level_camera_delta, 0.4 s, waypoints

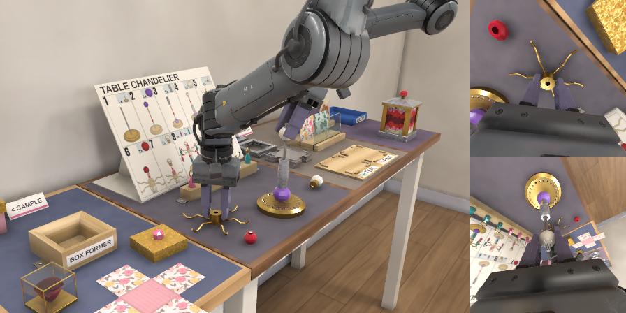R 125 290 975, -39 91 -16, 37 0 -93, 31. L -29 456 895, 0 100 0, -99 0 17, 30. Base. Camera 483, 1 34 94, 100 -3 0

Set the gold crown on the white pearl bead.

R500543500500500500490 L500500500500500500490 B500500500
